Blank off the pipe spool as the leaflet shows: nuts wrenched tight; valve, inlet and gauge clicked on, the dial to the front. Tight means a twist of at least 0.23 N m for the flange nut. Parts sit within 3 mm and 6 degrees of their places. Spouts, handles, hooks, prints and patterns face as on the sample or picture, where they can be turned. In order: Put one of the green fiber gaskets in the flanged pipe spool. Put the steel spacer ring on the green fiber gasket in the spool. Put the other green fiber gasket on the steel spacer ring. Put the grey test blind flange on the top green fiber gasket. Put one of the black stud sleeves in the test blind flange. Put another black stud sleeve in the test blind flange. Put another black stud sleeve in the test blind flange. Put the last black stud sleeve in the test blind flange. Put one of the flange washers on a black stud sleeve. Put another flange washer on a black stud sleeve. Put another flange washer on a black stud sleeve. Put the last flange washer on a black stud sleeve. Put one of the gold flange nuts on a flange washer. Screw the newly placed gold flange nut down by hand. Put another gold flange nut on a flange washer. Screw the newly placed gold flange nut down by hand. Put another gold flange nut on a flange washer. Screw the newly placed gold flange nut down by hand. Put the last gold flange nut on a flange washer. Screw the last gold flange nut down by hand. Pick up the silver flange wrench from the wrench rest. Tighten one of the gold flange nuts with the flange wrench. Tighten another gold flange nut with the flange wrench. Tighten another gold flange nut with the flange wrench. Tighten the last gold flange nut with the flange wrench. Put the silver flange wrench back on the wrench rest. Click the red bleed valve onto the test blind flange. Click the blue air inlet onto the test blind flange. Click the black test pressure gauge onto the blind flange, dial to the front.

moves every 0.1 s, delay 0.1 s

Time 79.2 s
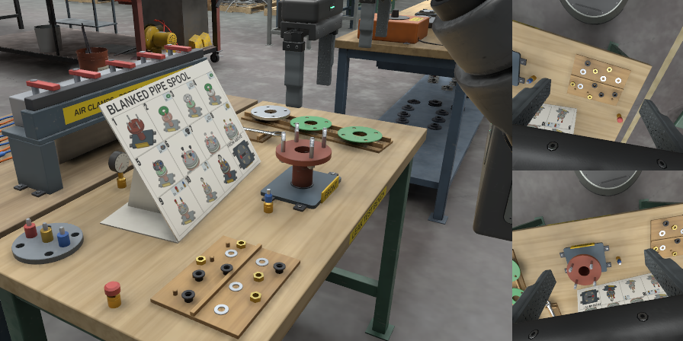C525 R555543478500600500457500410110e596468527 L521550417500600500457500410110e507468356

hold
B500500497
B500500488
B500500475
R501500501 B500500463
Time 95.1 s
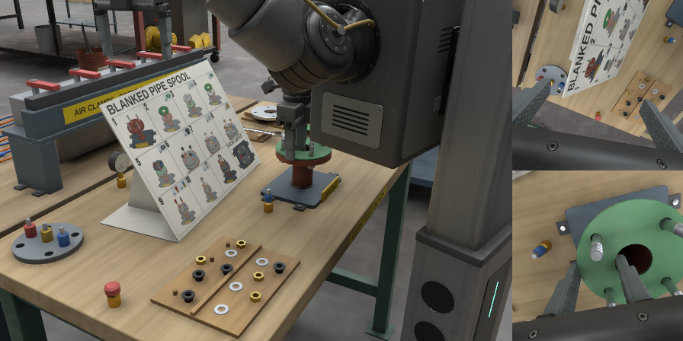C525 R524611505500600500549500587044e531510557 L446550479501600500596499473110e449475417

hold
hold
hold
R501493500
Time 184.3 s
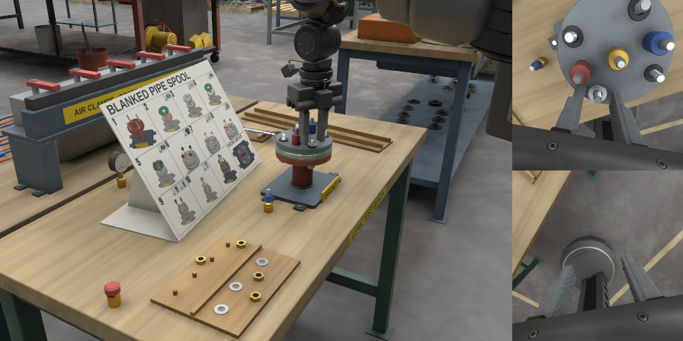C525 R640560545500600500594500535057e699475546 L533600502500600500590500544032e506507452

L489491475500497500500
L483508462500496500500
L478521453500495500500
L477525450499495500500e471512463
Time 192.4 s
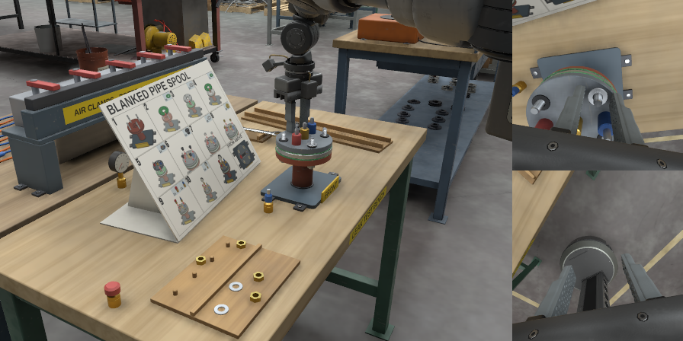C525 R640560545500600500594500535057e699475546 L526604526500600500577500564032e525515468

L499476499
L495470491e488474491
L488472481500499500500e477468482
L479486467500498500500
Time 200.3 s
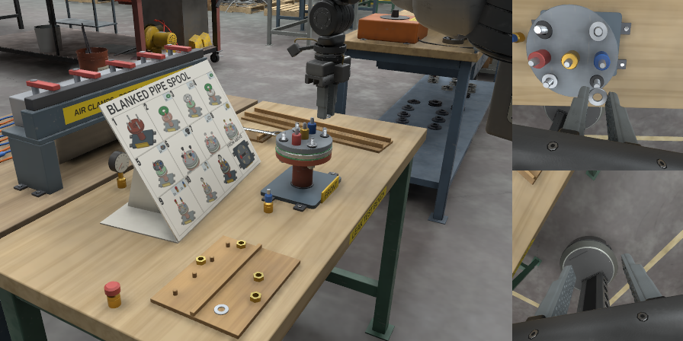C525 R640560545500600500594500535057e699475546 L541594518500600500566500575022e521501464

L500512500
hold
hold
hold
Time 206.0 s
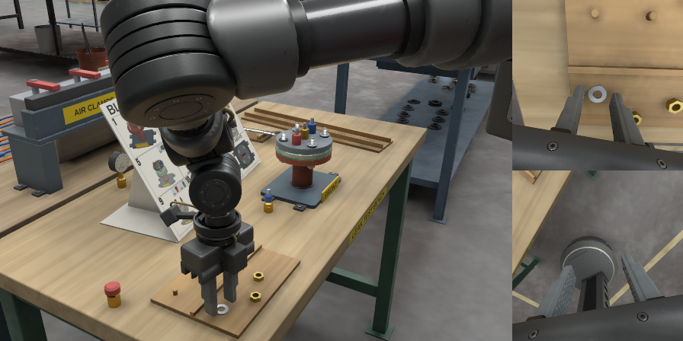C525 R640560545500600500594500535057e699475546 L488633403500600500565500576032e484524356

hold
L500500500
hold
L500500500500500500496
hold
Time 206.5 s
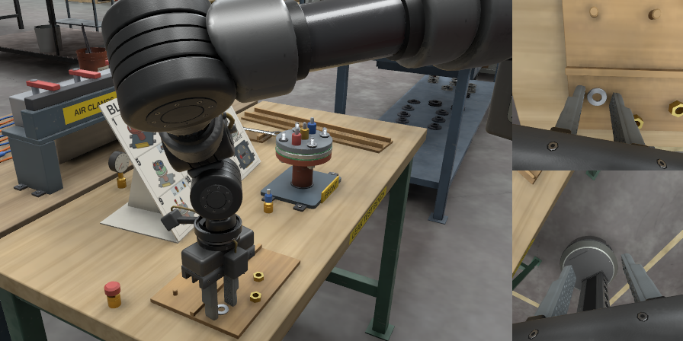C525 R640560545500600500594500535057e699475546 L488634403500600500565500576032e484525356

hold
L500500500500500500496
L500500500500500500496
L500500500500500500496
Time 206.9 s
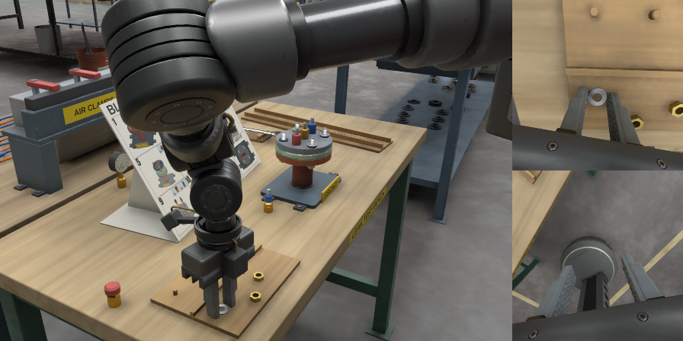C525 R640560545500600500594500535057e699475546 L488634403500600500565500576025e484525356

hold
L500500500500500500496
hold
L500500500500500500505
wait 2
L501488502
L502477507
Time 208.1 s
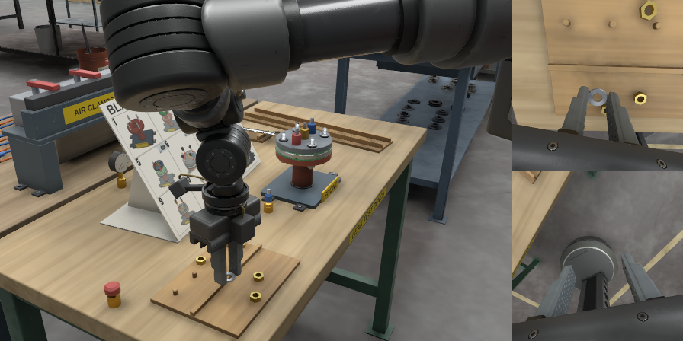C525 R640560544500600500594500535057e699475546 L491623414500600500565500576023e482523361

L516482554
L516482554
L516482553
L516482553500501500500
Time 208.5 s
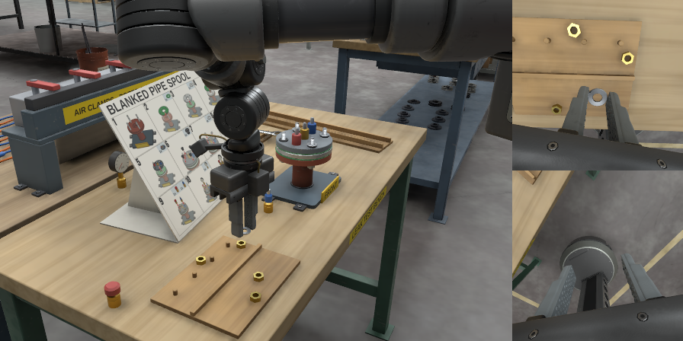C525 R640560545500600500594500535057e699475546 L497616437500600500565500576023e478520384

L516482554
L516482554e510488553
L516482554e513486552
L516482554e517485552
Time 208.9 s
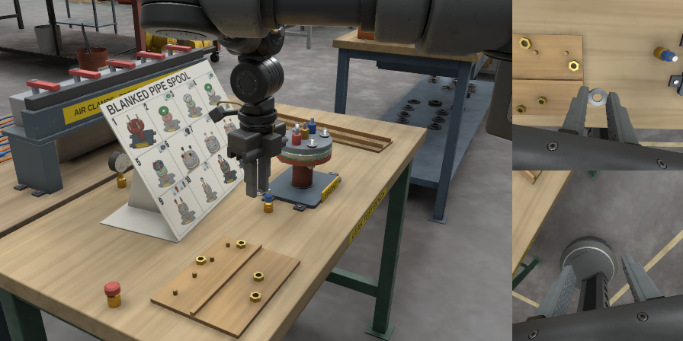C525 R640560545500600500594500535057e699475546 L503609459500600500566500575023e481516406

L516482553e521481551
L516482553e524481549
L515482554e526486546
L516481554501501500500e529488545
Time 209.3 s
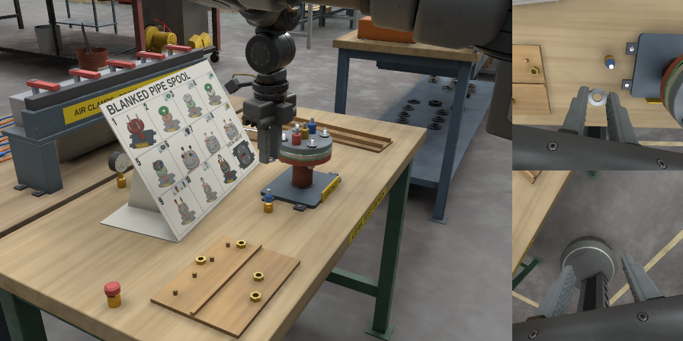C525 R640560545500600500594500535057e699475546 L509601482500600500566500575023e488509427

L516483553e534484545
L515482553e537482543
L513488545
L510495535
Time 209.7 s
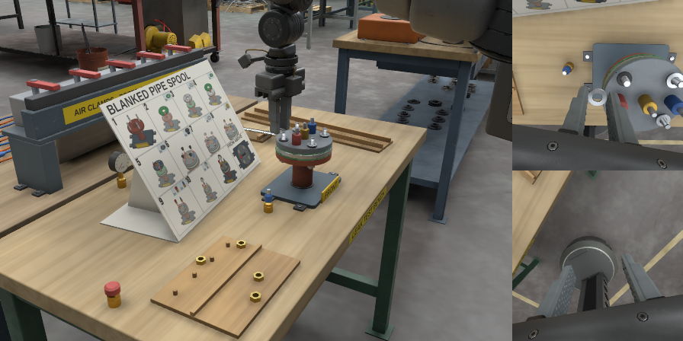C525 R640560545500600500594500535057e699475546 L515594504500600500566500575023e501502446

L506508519
L501516507
L499513500
hold
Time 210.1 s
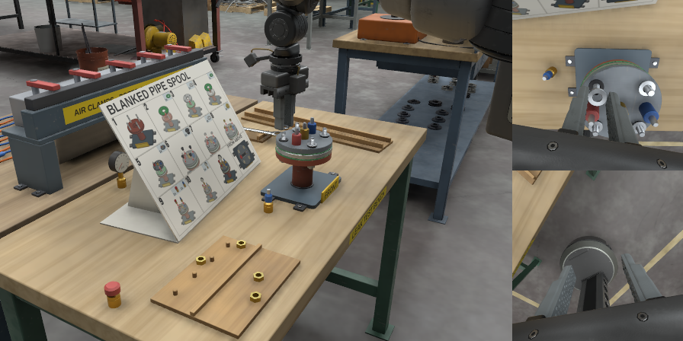C525 R640560545500600500594500535057e699475546 L517598511500600500566500575023e509505455

hold
hold
hold
L500503500
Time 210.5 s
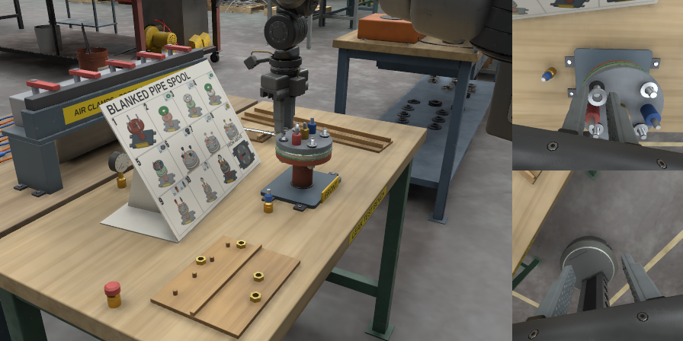C525 R640560545500600500594500535057e699475546 L517598511500600500566500575023e509505454

L499506499
L499509499
L500509500
L501510500
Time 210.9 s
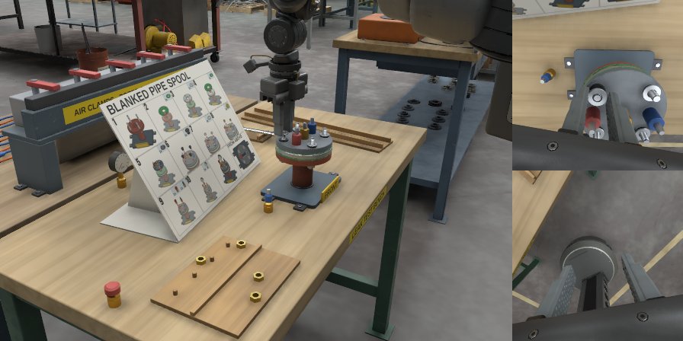C525 R640560545500600500594500535057e699475546 L517601511500600500566500575023e508507455

L500509500
L500506500
hold
hold
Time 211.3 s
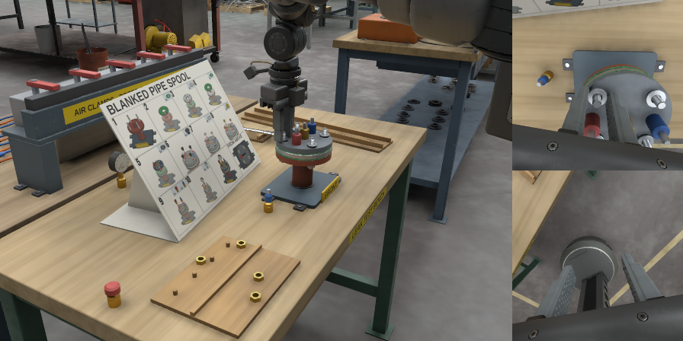C525 R640560545500600500594500535057e699475546 L517604511500600500566500575023e509509455

hold
L500500499500500500510
L500500499500500500509
L500500500
hold
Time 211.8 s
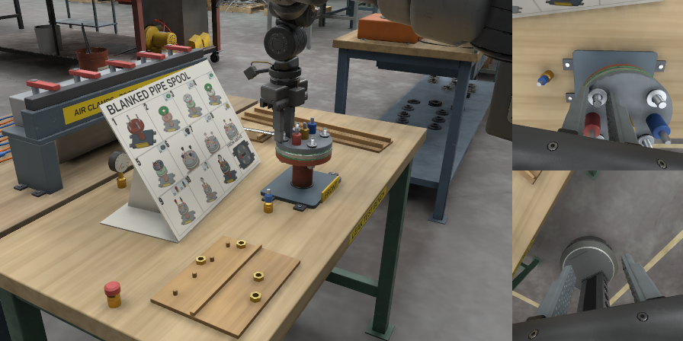C525 R640560545500600500594500535057e699475546 L517604511500600500566500575027e509509455

L500493500
L500482500
L499473496500498500496
L497471490500495500500
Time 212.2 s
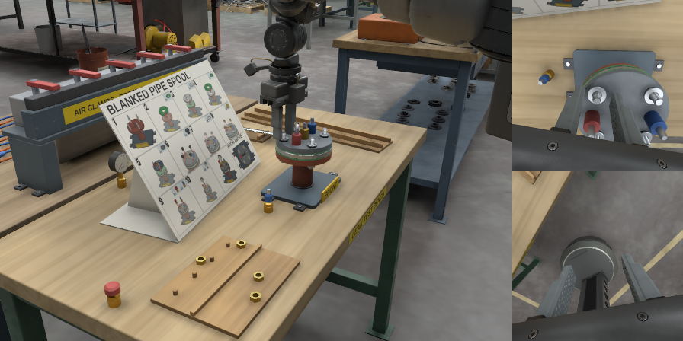C525 R640560545500600500594500535057e699475546 L517601511500600500566500575032e509507455

L492482479500489500500
L486502466499482500500
L483519456499478499500
L481526452500475499500
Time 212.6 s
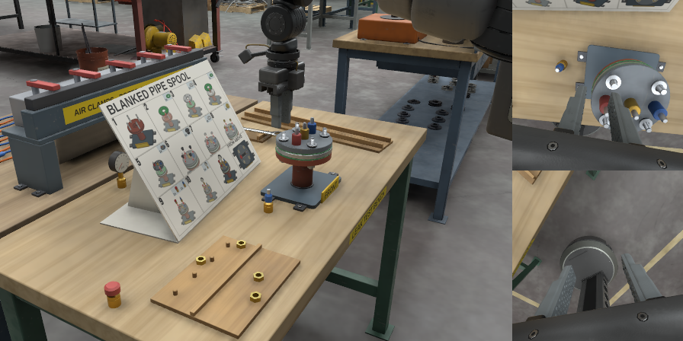C525 R640560545500600500594500535057e699475546 L514594503500600500554500584028e502503447

L481526452500475500497e469516459
L481526451500474500500e475515461
L483526451500474500500e477517459
L483526452500474500500
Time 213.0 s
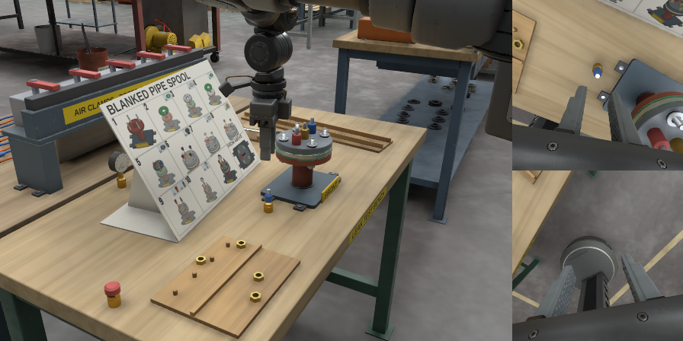C525 R640560545500600500594500535057e699475546 L507605483500600500521500598025e490510430

L481526451499475500500
L480526451499475500500
L482525454500476500500
L484523457500477500500
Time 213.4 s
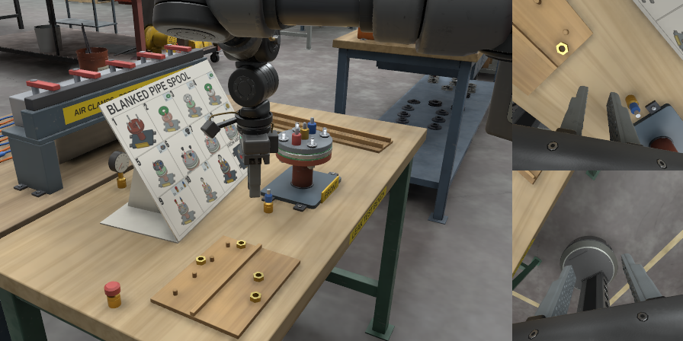C525 R640560545500600500594500535057e699475546 L500615463500600500484500599025e482518412

L488522466500482500500
L493521480500490500500
L497517492500496500500
hold
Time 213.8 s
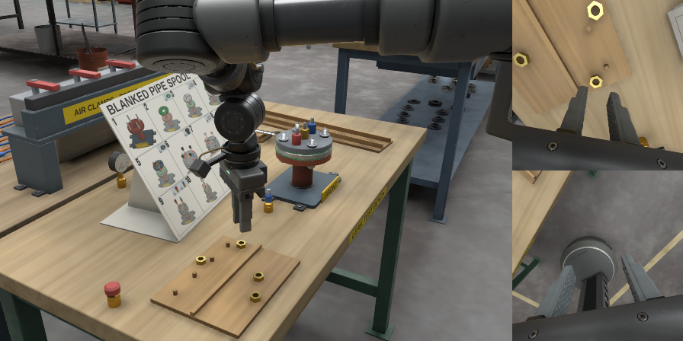C525 R640560544500600500594500535057e699475546 L495625449500600500460500592025e480525399

hold
hold
hold
L500506500
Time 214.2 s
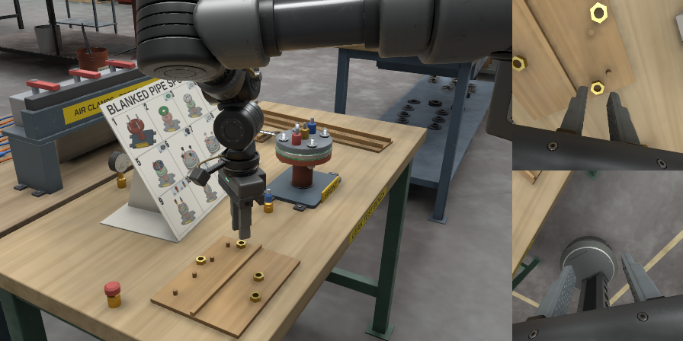C525 R640560545500600500594500535057e699475546 L495627448500600500459500591025e480526398

L500511500
L500512500
L500510500e501503504
L501510500
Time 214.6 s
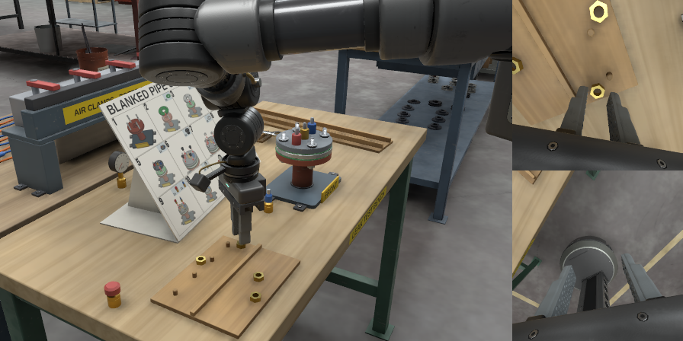C525 R640560545500600500594500535057e699475546 L495630448500600500459500591025e480528399

L500508500
L500505500
hold
hold
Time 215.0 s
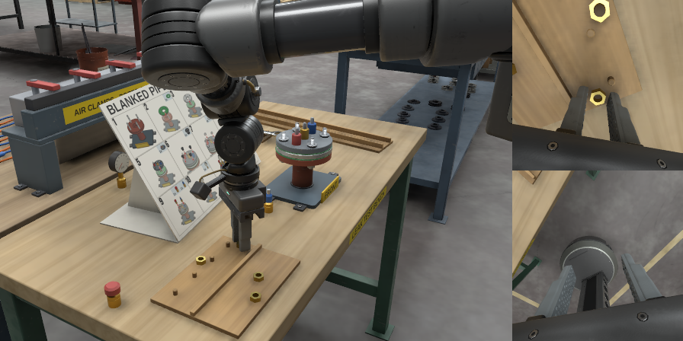C525 R640560545500600500594500535057e699475546 L495634448500600500459500591025e480529400

L501500500500500500496
hold
L500500500500500500496
hold
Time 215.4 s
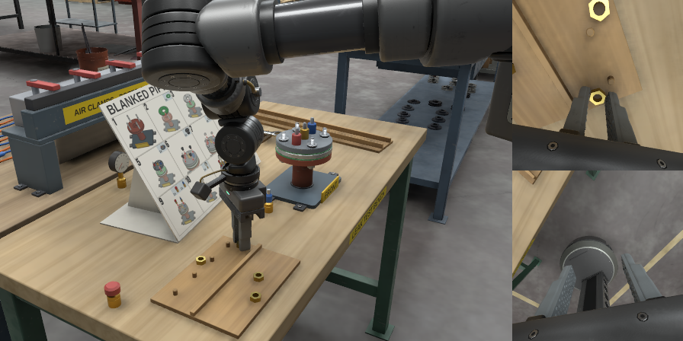C525 R640560545500600500594500535057e699475546 L495634448500600500459500591021e480529400

L500500500500500500496
hold
L500500500500500500496
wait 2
L501488501
L503477504500498500500
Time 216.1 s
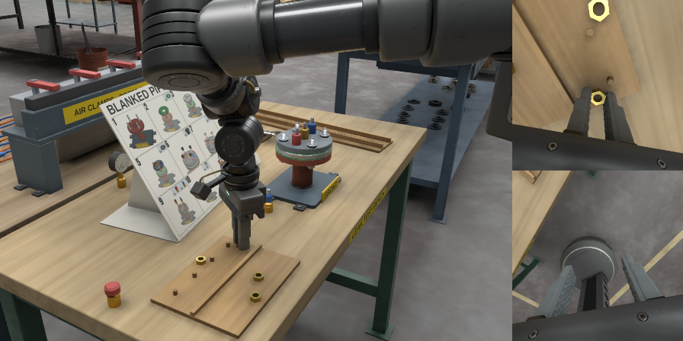C525 R640560545500600500594500535057e699475546 L495634448500600500459500591016e480529401

L511470515500493500500
L520471526500487500500
L527471536499483500500
L529472539499481500500e511487542
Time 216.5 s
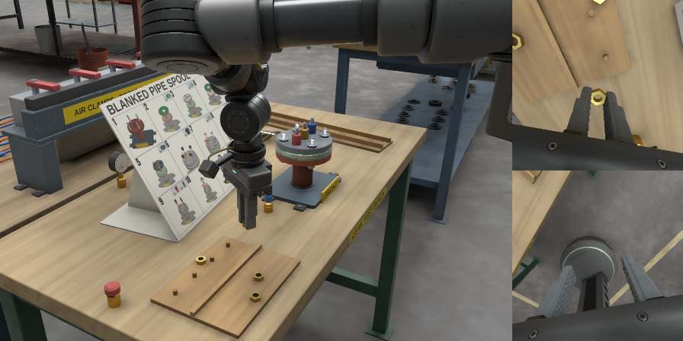C525 R640560544500600500594500535057e699475546 L499623454500600501451499587016e480524404

L529474540499481500500e513487541
L529473540500481500500e516481543
Re500500501 L530473539500481500500e519476543
L530472540500481500500e522470543
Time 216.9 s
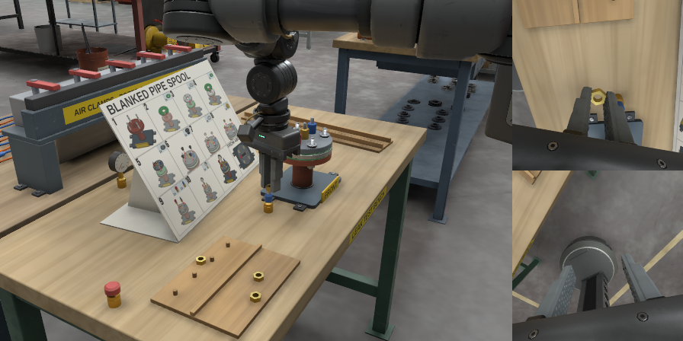C525 R640560545500600500594500535057e699476545 L510612471500600500429500571016e485519422

L530474540500481500500e525474541
L529473540500481500500e527474538
L530473540500481500500e531472537
L528475538501482500500
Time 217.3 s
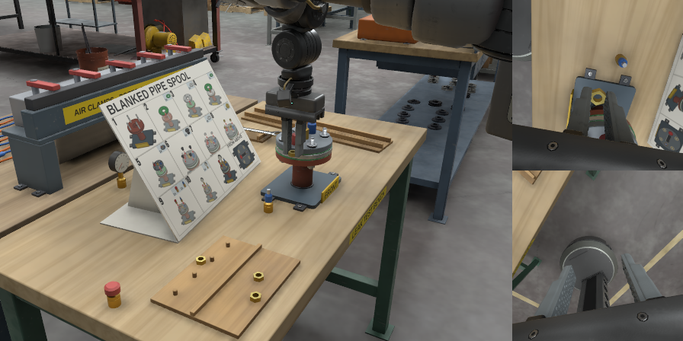C525 R640560545500600500594500535057e699475546 L522601488500600500413500549016e495507439

L523483531501485500500
L516492522500489499500e520492519
L508506511500494499500e514496513
L503514505e506504507
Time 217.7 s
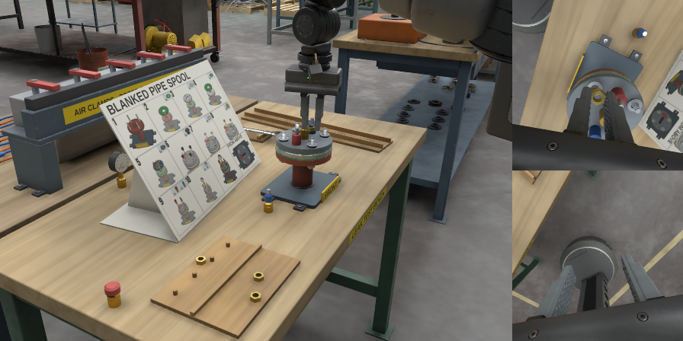C525 R640560545500600500594500535057e699475546 L532593501500600500404500529016e506501451

L500513500e501508503
hold
hold
hold
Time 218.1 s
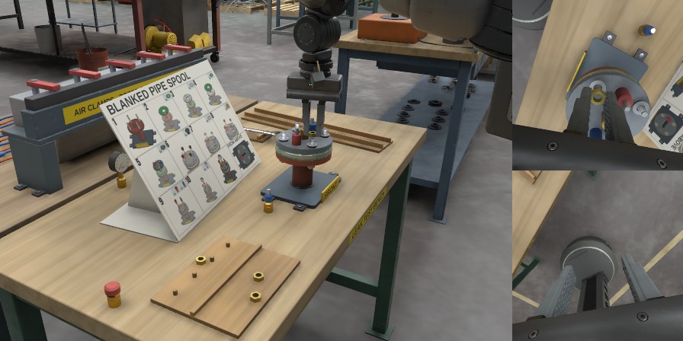C525 R640560545500600500594500535057e699475546 L532598502501600500404501527016e507502453

hold
L500503500
L500507500
L500509500
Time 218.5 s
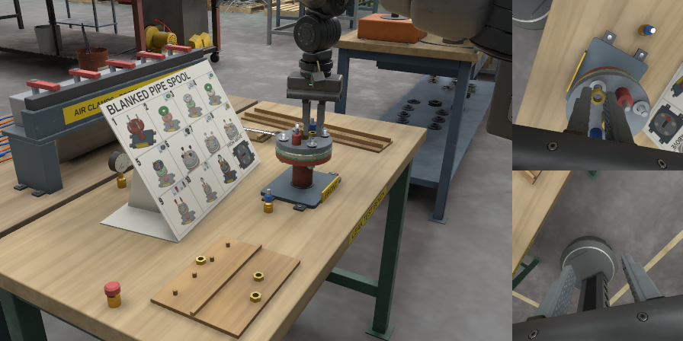C525 R640560545500600500594500535057e699475546 L533598502500600500404500527016e507503453

L500508500
L501505500
hold
hold
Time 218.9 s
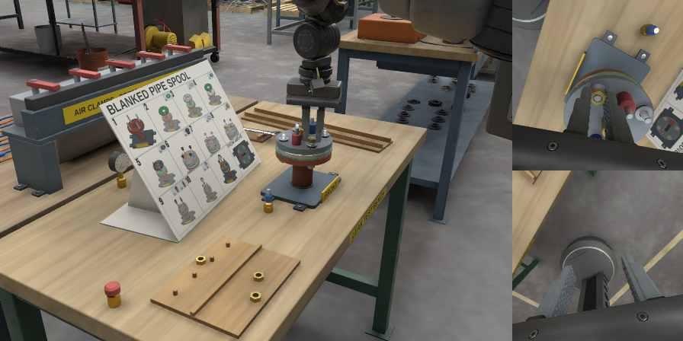C525 R640560545500600500594500535057e699475546 L532601502500600500404500527016e507505453

L500500500500524500500
L500500499500549500500e505488502
L500500499500562501500
L500500499500562501500
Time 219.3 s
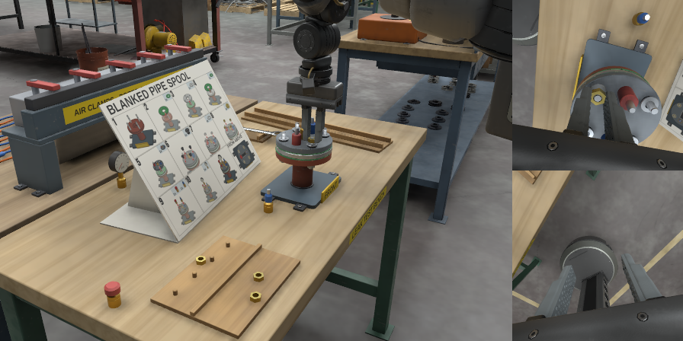C525 R640560545500600500594500535057e699475546 L533601502501600500418500557016e508503454

L500500500500562500500e507486503
L500500500500562500500
L500500500500563500500e503494501
L500500500500562500500e499500499
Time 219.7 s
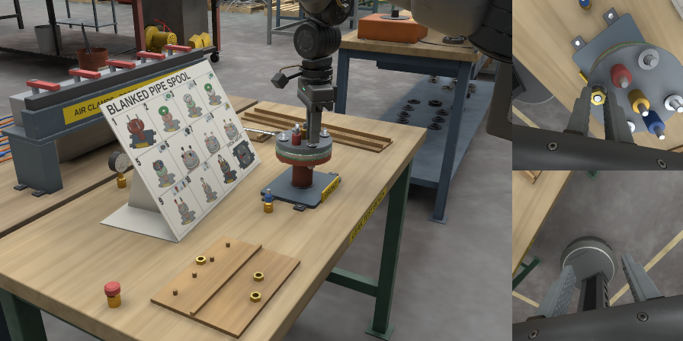C525 R640560545500600500594500535057e699475546 L533601502500600500493500600016e511497455

L500500500500562500500
L500500500501562500500e500499500
L500500500501562500500
L500500501500562500500e498503499
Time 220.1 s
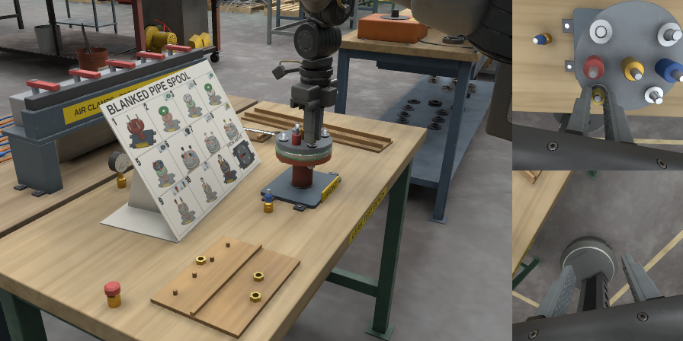C525 R640560545500600500594500535057e699475546 L533601502500600500573500569016e512496455

L500500501500562500500
L500500501500562500500e498503499
L500500501500563500500e499502500
L501500501500563499500e498502499
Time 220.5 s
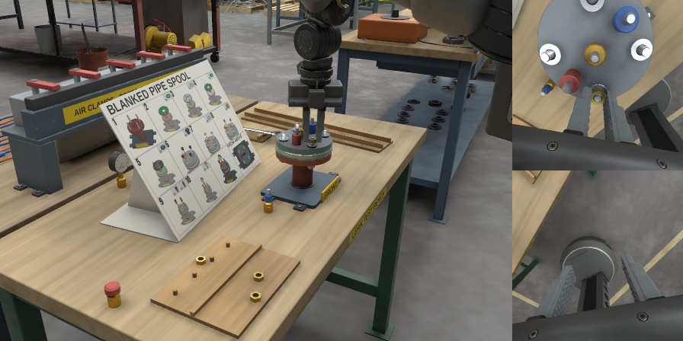C525 R640560545500600500594500535057e699475546 L532601502500600500599500488016e512497455

L501500501500563499500e499500499
L501500501500562499500
L501500500500562500500e500500500
L501500500500563500500
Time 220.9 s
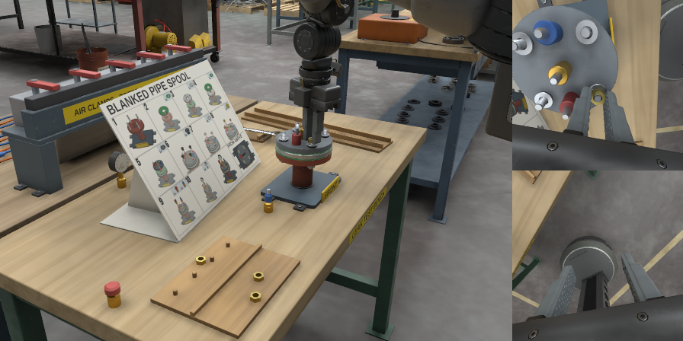C525 R640560545500600500594500535057e699476546 L532601502500600500553500415016e512496455

L501500500500562499500
L501500500500558499500
L501500500500537500500
L501500500500515500500
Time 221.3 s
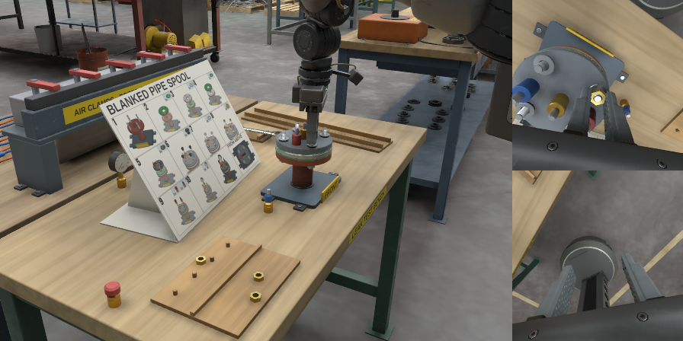C525 R640560545500600500594500535057e699475546 L532601502500600500469500405016e513494456

hold
hold
L501500500500500500510
L501500500500500500507
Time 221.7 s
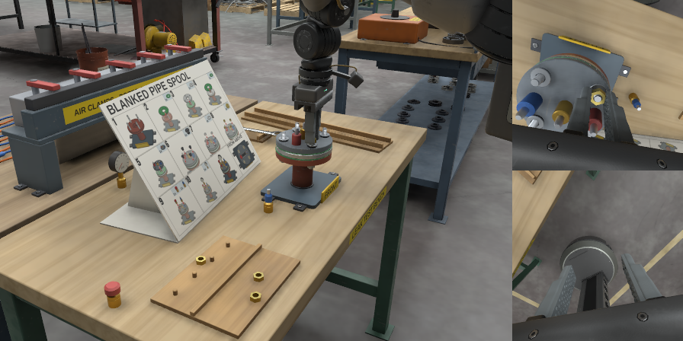C525 R640560545500600500594500535057e699475546 L532601502500600500456500410016e514493456

hold
hold
L500500500500495500500
L499500499500475500500
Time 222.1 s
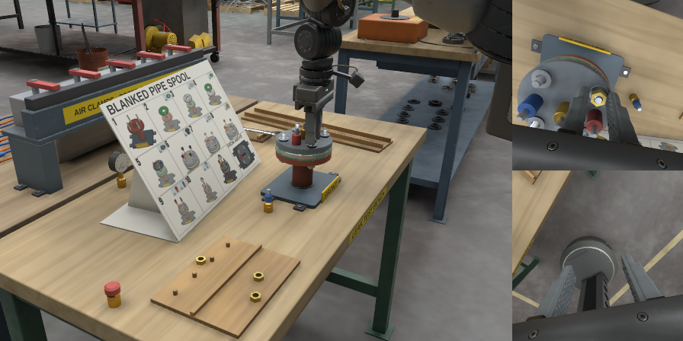C525 R640560545500600500594500535057e699475546 L533601502500600500456500410023e514493456

L499500499500454500500
L500500500500442500500
L500500500500439500500
L500500500500439500500
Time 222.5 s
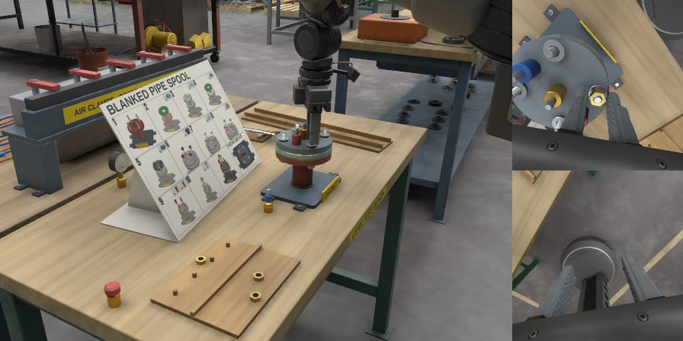C525 R640560545500600500594500535057e699475546 L533601502500600500519500402023e511497455

L500500500500439500500
L500500500500439500500
L500500500500438500500
L500500499500439500500
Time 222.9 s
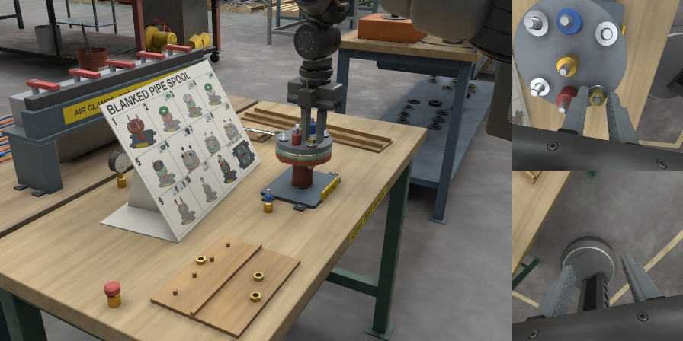C525 R640560545500600500594500535057e699475546 L533601502500600500588500452023e508503454

L500500499500439500500e495510497
L500500500500438500500
L500500500500439500500e501502501
L500500500500439500500
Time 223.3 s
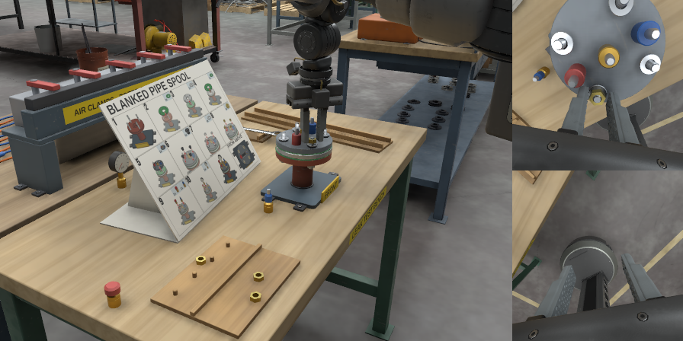C525 R640560545500600500594500535057e699475546 L533601502500600500593500537023e506508453

L500499500500439500500e502496501
L500500499499440500500
L500499500500439500500e500497500
L500500500500438500500
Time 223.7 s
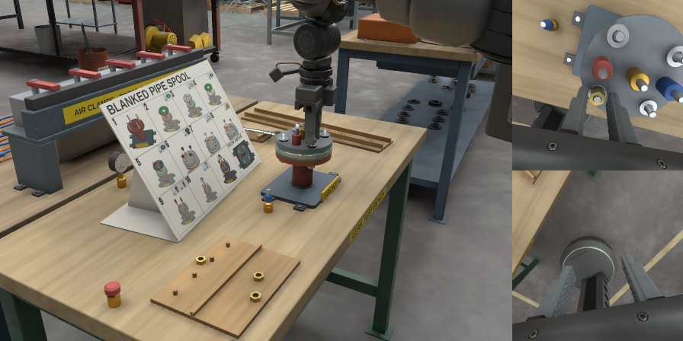C525 R640560545500600500594500535057e699476546 L533601502500600500533500595023e506508453

L500500500500438500500e500497500
L500501499500439500500e500500500
L500499500500439500500e502497501
L500500500500439500500e500501500
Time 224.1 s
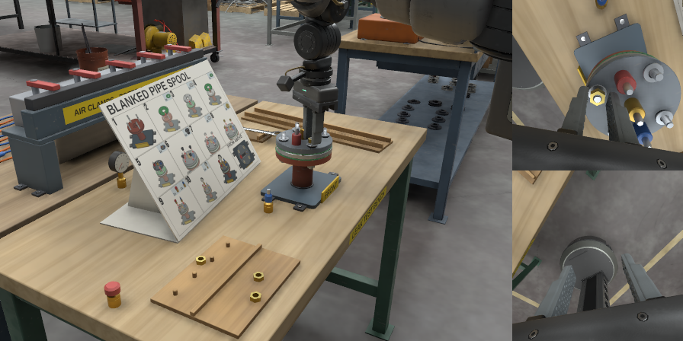C525 R640560545500600500594500535057e699475546 L533601502500600500449500586023e506508453

L500500500500438500500e500499500
L500500500500438500500e501500501
L500500500500443500500
L500500500500464499500
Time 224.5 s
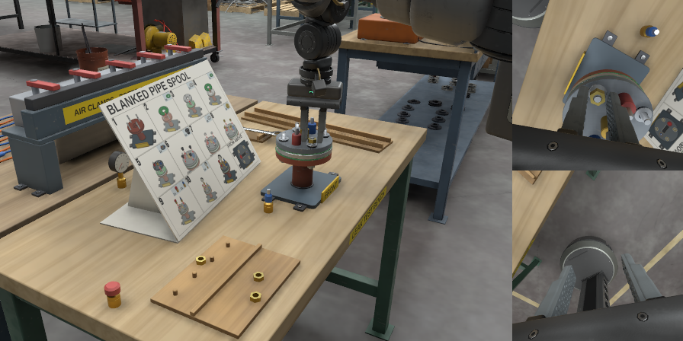C525 R640560545500600500594500535057e699475546 L532601502500600500401499515023e506508453

L500500499500485499496
L500500499
hold
L500500500500501500496
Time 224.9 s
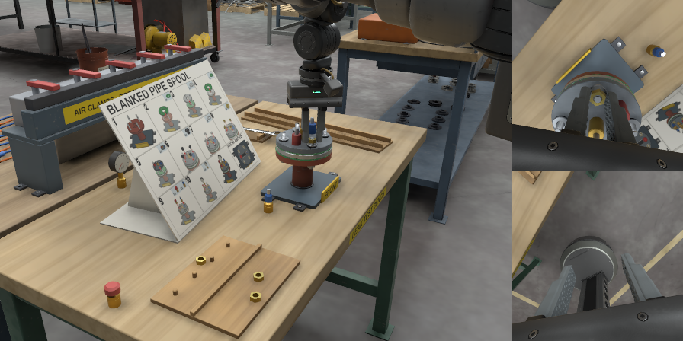C525 R640560545500600500594500535057e699475546 L532601502500600500400500492019e506510452

hold
L500500500500500500496
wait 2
L500500500500504500500
L500500500500524500500
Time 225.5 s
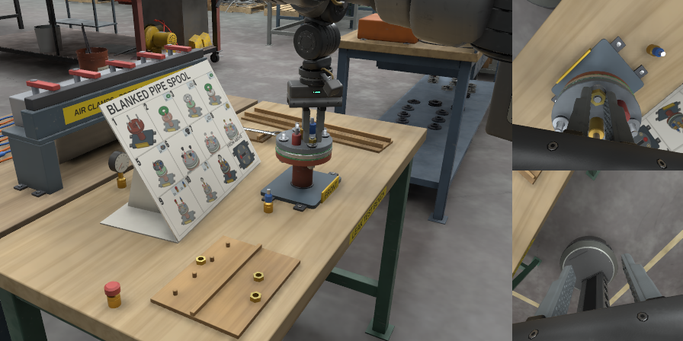C525 R640560545500600500594500535057e699475546 L532601502500600500400500493016e506510452

L500500500500547500505e505487503
L500500500500559500500
L500500500500561500500
L500500500500562500500
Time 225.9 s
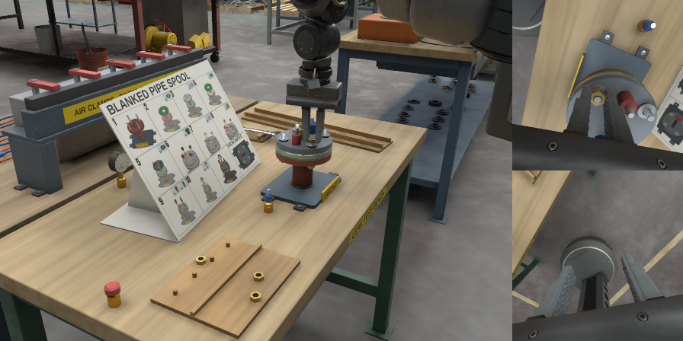C525 R640560545500600500594500535057e699476546 L532601502500600500411500545016e507506453

L500500500500561500500e506486503
L501500500501561500500
L501500500501561500500
L501500500500561500500e509485504
